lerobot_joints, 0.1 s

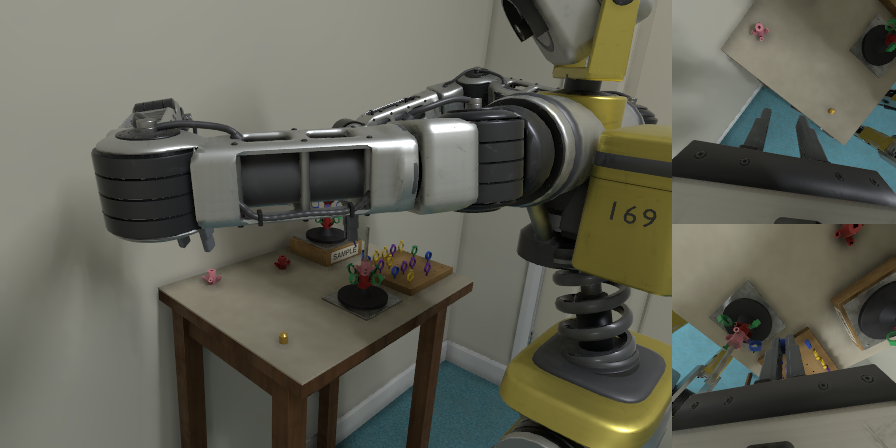R joints 100 14 -113 84 103 -75 -3, 462 -48 119, -3 -7 -100, 93 -36 -1, 7. L joints 81 66 -79 96 -83 76 -33, 485 297 173, 17 -30 -94, -88 -48 0, 36. Torso joints 420. Base. Camera -187 648 454, 67 -67 -31, -70 -72 5
{"right_j1.pos": 100.3, "right_j2.pos": 13.6, "right_j3.pos": -113.3, "right_j4.pos": 83.9, "right_j5.pos": 103.0, "right_j6.pos": -75.2, "right_j7.pos": -3.1, "right_grip.pos": 6, "left_j1.pos": 81.0, "left_j2.pos": 65.5, "left_j3.pos": -79.1, "left_j4.pos": 95.5, "left_j5.pos": -82.6, "left_j6.pos": 75.8, "left_j7.pos": -33.1, "left_grip.pos": 33, "t1.pos": 419.6, "forward.pos": 0.0, "left.pos": 0.0, "turn_left.pos": 0.0}

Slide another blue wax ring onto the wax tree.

{"right_j1.pos": 98.6, "right_j2.pos": -2.7, "right_j3.pos": -114.9, "right_j4.pos": 66.8, "right_j5.pos": 111.0, "right_j6.pos": -87.0, "right_j7.pos": 6.7, "right_grip.pos": 6, "left_j1.pos": 80.9, "left_j2.pos": 65.5, "left_j3.pos": -79.1, "left_j4.pos": 95.5, "left_j5.pos": -82.7, "left_j6.pos": 75.7, "left_j7.pos": -33.0, "left_grip.pos": 33, "t1.pos": 420.0, "forward.pos": 0.0, "left.pos": 0.0, "turn_left.pos": 0.0}
